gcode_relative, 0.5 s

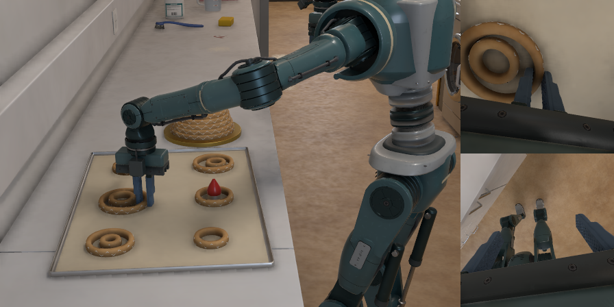R 314 -161 222, 0 0 -100, 0 -100 0, 110. L 385 566 17, -1 0 -100, -92 -38 0, 15. Base. Camera -583 1612 689, 53 -76 -37, -82 -57 -1

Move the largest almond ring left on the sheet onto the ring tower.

T2 G91 G1 X0.9 Y-1.6 Z18.4 A0.0 B0.0 C0.0 S9.2
